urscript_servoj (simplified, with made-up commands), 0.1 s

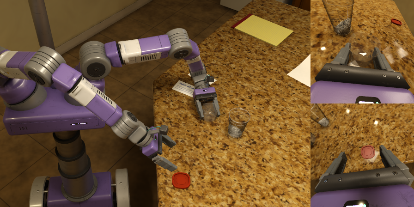R joints -51 74 3 74 41 12 109, 358 422 133, 9 70 -71, 99 -13 0, 94. L joints 95 60 -21 78 87 93 21, 75 641 22, 93 8 -37, 8 -100 0, 64. Torso joints 356. Camera 1093 257 1111, -71 10 -70, 12 99 2
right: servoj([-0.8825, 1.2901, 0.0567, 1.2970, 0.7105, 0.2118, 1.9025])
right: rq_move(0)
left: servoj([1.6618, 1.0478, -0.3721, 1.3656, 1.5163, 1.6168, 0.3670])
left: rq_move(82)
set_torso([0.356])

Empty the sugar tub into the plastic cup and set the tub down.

left: rq_move(0)
